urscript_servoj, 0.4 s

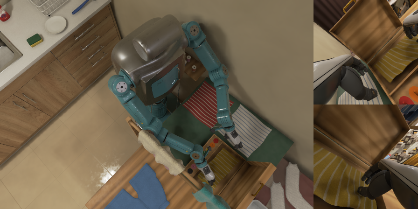R joints 50 2 -37 46 -15 -46 56, 689 -151 828, 25 -6 -97, 94 -22 26, 18, tips 16 31 124, 21 64 125, 4 64 125. L joints 54 10 -52 73 11 -71 49, 626 79 902, 9 1 -100, -100 -3 -9, 55, tips 15 -12 124, 21 -81 125, 4 -82 125. Torso joints 345. Base. Camera 574 -362 2226, -30 19 -94, 65 76 -6
servoj([0.8722, 0.0281, -0.6371, 0.7962, -0.2680, -0.8079, 0.9830]) # right
rq_move(206) # right
set_thumb([0.016, 0.031, 0.124]) # right
set_index([0.021, 0.064, 0.125]) # right
set_middle([0.004, 0.064, 0.125]) # right
servoj([0.9473, 0.1754, -0.9020, 1.2825, 0.1955, -1.2401, 0.8477]) # left
rq_move(110) # left
set_thumb([0.015, -0.012, 0.124]) # left
set_index([0.021, -0.081, 0.125]) # left
set_middle([0.004, -0.082, 0.125]) # left
set_torso([0.345])
set_base([0.000, 0.000, 0.0000])

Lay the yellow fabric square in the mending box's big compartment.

servoj([0.8618, 0.0385, -0.6228, 0.8457, -0.1883, -0.8834, 0.9053]) # right
rq_move(191) # right
set_thumb([0.015, 0.026, 0.125]) # right
set_middle([0.004, 0.065, 0.125]) # right
set_index([0.021, -0.082, 0.125]) # left
